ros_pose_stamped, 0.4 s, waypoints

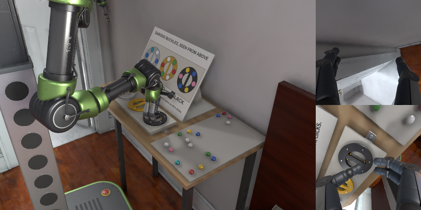R 331 -94 57, 0 1 -100, -69 -72 0, 22, tips 0 -20 130, 12 19 131, -12 19 131. L 452 762 259, 42 63 -66, -16 -66 -73, 126, tips 0 75 145, 12 -74 147, -12 -74 147. Base. Camera -102 -991 749, 38 75 -54, 89 -45 -1
right_pose: {position: {x: 0.3307, y: -0.0936, z: 0.0567}, orientation: {x: -0.927, y: 0.374, z: 0.004, w: 0.002}}
right_gripper: {position: 0.0220}
right_thumb: {thumb_x: 0.0000, thumb_y: -0.0202, thumb_z: 0.1296}
right_index: {index_x: 0.0115, index_y: 0.0189, index_z: 0.1306}
right_middle: {middle_x: -0.0115, middle_y: 0.0190, middle_z: 0.1310}
left_pose: {position: {x: 0.4516, y: 0.7616, z: 0.2594}, orientation: {x: -0.897, y: 0.159, z: -0.164, w: 0.378}}
left_gripper: {position: 0.1261}
left_thumb: {thumb_x: 0.0000, thumb_y: 0.0752, thumb_z: 0.1454}
left_index: {index_x: 0.0115, index_y: -0.0741, index_z: 0.1465}
left_middle: {middle_x: -0.0115, middle_y: -0.0741, middle_z: 0.1465}
base: {forward: 0.0000, left: 0.0000, turn_left: 0.000}

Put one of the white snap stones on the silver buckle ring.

right_pose: {position: {x: 0.3201, y: -0.2159, z: 0.0426}, orientation: {x: -0.854, y: 0.520, z: -0.002, w: 0.000}}
right_gripper: {position: 0.0219}
right_thumb: {thumb_x: 0.0000, thumb_y: -0.0200, thumb_z: 0.1295}
right_index: {index_x: 0.0115, index_y: 0.0190, index_z: 0.1305}
right_middle: {middle_x: -0.0115, middle_y: 0.0191, middle_z: 0.1309}
left_pose: {position: {x: 0.4516, y: 0.7618, z: 0.2591}, orientation: {x: -0.897, y: 0.159, z: -0.164, w: 0.378}}
base: {forward: 0.0001, left: 0.0000, turn_left: 0.000}
